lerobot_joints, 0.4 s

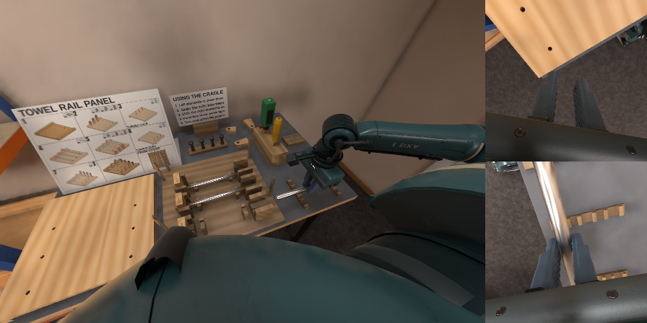R joints 55 84 -69 135 -102 83 -38, 297 -315 101, 0 0 -100, 100 -2 0, 15. L joints 84 100 -85 128 -90 89 -18, 288 418 167, -1 1 -100, -71 -70 0, 20. Torso joints 361. Base. Head -20 48. Camera 103 -27 527, 63 -23 -74, -34 -94 0
{"right_j1.pos": 55.0, "right_j2.pos": 83.6, "right_j3.pos": -69.3, "right_j4.pos": 134.9, "right_j5.pos": -102.4, "right_j6.pos": 82.7, "right_j7.pos": -37.7, "right_grip.pos": 13, "left_j1.pos": 83.7, "left_j2.pos": 100.2, "left_j3.pos": -84.7, "left_j4.pos": 127.7, "left_j5.pos": -89.7, "left_j6.pos": 89.3, "left_j7.pos": -17.8, "left_grip.pos": 18, "t1.pos": 361.0, "forward.pos": 0.0, "left.pos": 0.0, "turn_left.pos": 0.0, "pan.pos": -20.0, "tilt.pos": 47.9}

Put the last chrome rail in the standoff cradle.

{"right_j1.pos": 64.5, "right_j2.pos": 60.3, "right_j3.pos": -71.9, "right_j4.pos": 137.5, "right_j5.pos": -101.8, "right_j6.pos": 96.6, "right_j7.pos": -14.9, "right_grip.pos": 0, "left_j1.pos": 83.7, "left_j2.pos": 100.3, "left_j3.pos": -84.7, "left_j4.pos": 127.6, "left_j5.pos": -89.6, "left_j6.pos": 89.3, "left_j7.pos": -17.8, "left_grip.pos": 18, "t1.pos": 360.9, "forward.pos": 0.0, "left.pos": -0.1, "turn_left.pos": 0.0, "pan.pos": -19.9, "tilt.pos": 47.9}
